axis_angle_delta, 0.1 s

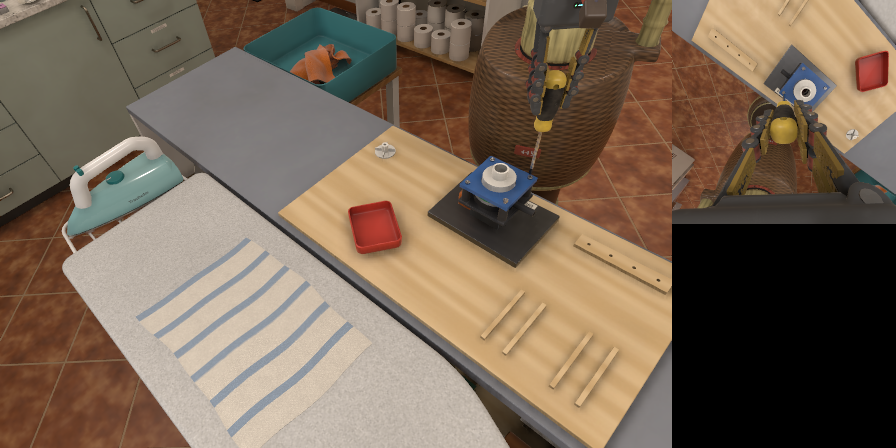R 506 25 293, -1 0 -100, 34 -94 -1, 31. Camera 1192 33 747, -56 -35 -75, -41 90 -12

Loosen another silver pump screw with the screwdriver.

position: 0.0 0.0 -0.7; rotation: -0.17 -0.96 0.24 0.1; gripper: 2.2
